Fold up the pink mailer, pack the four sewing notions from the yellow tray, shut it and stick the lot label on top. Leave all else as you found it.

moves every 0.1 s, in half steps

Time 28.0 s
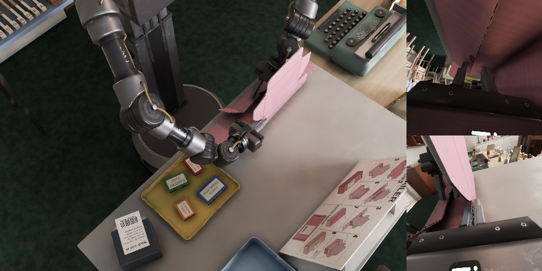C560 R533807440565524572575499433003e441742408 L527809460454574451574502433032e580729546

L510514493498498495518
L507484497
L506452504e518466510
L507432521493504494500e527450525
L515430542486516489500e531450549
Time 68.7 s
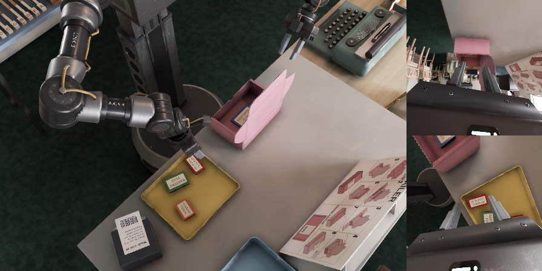C560 R472791402526595515550500413064e399698388 L552780486455567441570485430040e589717587

R416536407502514499500
R428554421500508500500
R456552452498504501500
R484532479
hold
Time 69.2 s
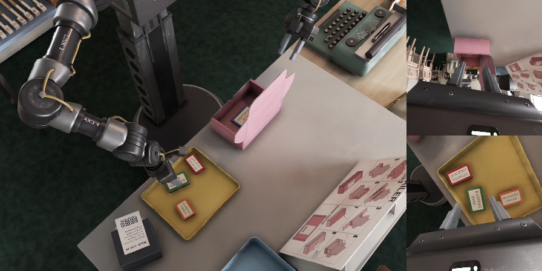C560 R457801386528595514544500410064e388701390 L552780486455567441570485430040e589717587

hold
hold
hold
hold
hold
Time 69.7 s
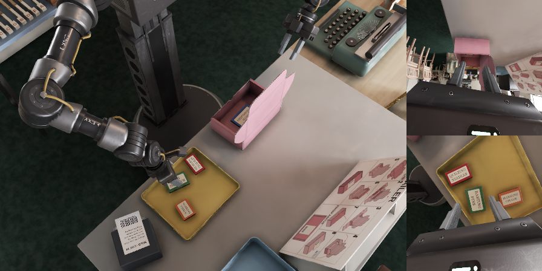C560 R458801387527595513544500410064e388701390 L552780486455567441570485430040e589717587

R500542500502500499503
R499580498
R497582497
R498550496
R500520500
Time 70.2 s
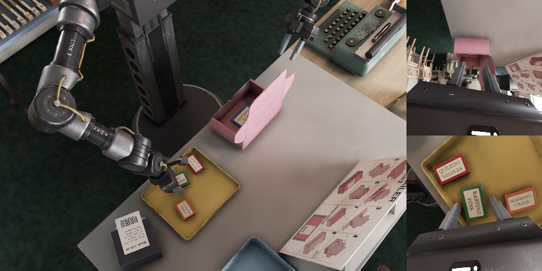C560 R457814386528595514544501410067e392708390 L552780486455567441570485430040e589717587

hold
R501500502
hold
R499500498500500500471
R500500500
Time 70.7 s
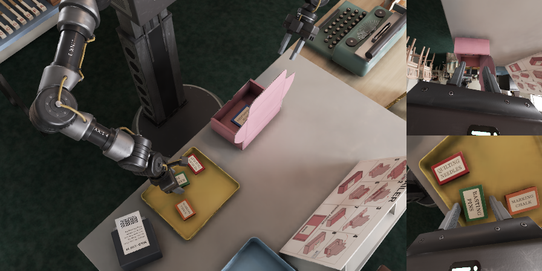C560 R458815386528595514544500410067e392709390 L552780486455567441570485430040e589717587

hold
hold
hold
hold
R500482500
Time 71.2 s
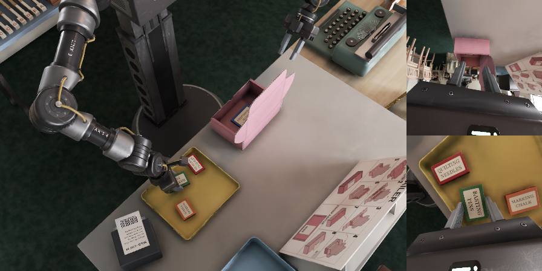C560 R458815386528595514544500410049e392709390 L552780486455567441570485430040e589717587

R500448500
R500438500
R498460501
hold
hold
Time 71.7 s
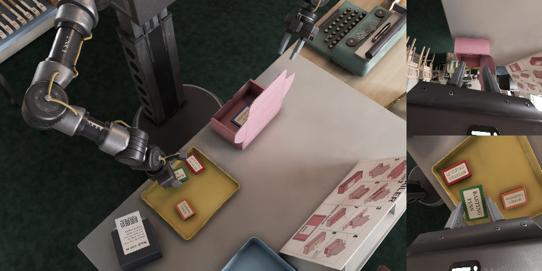C560 R457806386528595514544500410049e389704390 L552780486455567441570485430040e589717587

hold
hold
R511450515498496501500e501468497
R528408531498490501500
R556410560499482503500
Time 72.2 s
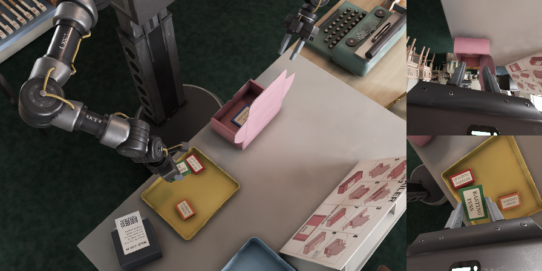C560 R461795390527595514547499412049e389699390 L552780486455567441570485430040e589716587

R578448588500478504500
R594478604500476504500
R597488605501476502500
R597492607502476499500e616498500 Le501500502
R593490607501476497500e622496506
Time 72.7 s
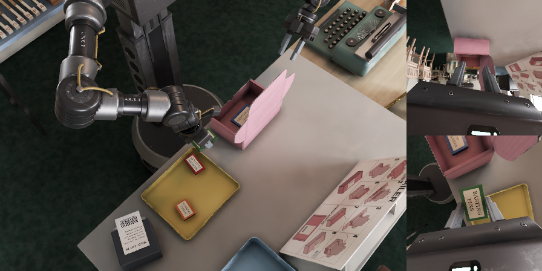C560 R481791412522596519562501422049e412697388 L552780486455567441570485430040e589717587

R594490609501476497500
R596490608501478497500
R597492605501482497500
R597496605501486497500
R587520594
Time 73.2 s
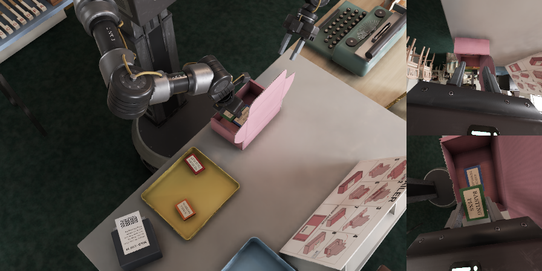C560 R507789440520595523575500434049e442698394 L552780486455567441570485430040e589717587

R577552581e598542550
R550594547e566566543
R526616514
R506600495
R500564491
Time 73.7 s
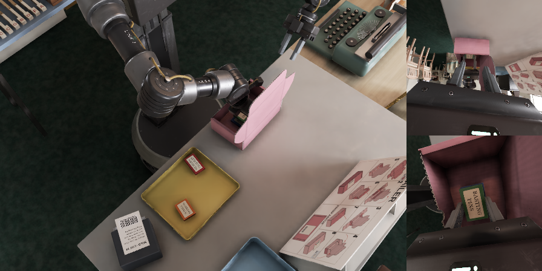C560 R517811449520595523575500434049e457713404 L552780486455567441570485430040e589717587

R498526495
R497508499500500500515
hold
hold
hold
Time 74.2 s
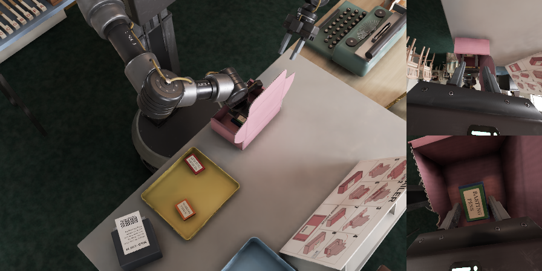C560 R517813448520595523575500434064e457715404 L552780486455567441570485430040e589717587

hold
hold
hold
R497450503
R493402503500506500500
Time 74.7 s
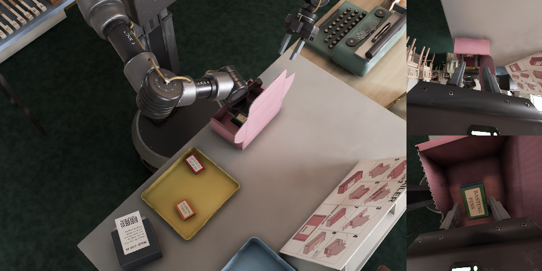C560 R516807449520595523575500434064e457714404 L552780486455567441570485430040e589717587

R483376492498534505500
R465390476495568513500
R443430447494590516500e464440475
R424470420493598514500e444468469
R412500404493598510500e426490463
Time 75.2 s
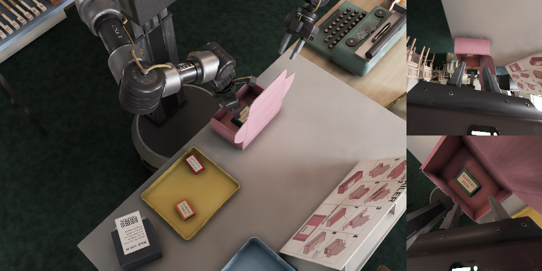C560 R504789438521598506522501403064e449698397 L552780486455567441570485430040e589717587

R410508400494600505490e423498467
R411510402494598501500
R413510406494598496500
R414510408494596492500
R413516406492594488500
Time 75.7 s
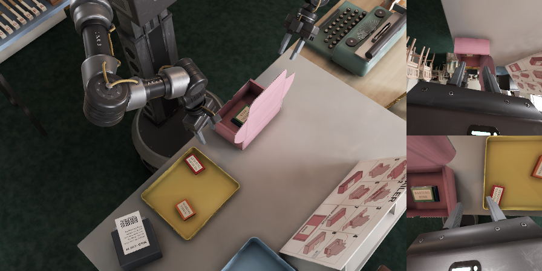C560 R482791414519597484442498418054e428699390 L552780486455567441570485430040e589717587

R423536414492576488500e422520487
R437556430494554492500
R461554458498528495500
R484534485
R499512498
